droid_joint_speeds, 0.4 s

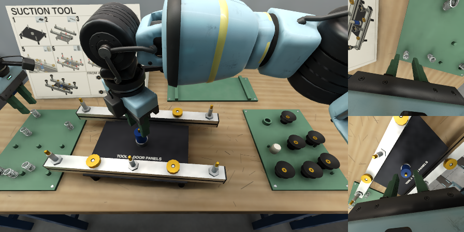R joints 128 0 -89 89 -81 91 133, 432 84 970, 0 0 -100, -69 -72 0, 37. L joints 116 61 -85 79 88 -92 -68, 558 464 910, 0 0 -100, -100 -7 0, 33. Torso joints 383. Base. Head 0 50. Camera 200 0 1281, 65 0 -76, 0 -100 0

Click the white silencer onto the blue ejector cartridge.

[0.04, 0.42, 0.11, 0.39, 0.06, 0.12, -0.69, 0.66, 0.00, 0.00, 0.00, 0.00, 0.00, 0.00, 0.00, 0.70, 0.001, 0.000, 0.000, 0.000, 0.00, 0.00]
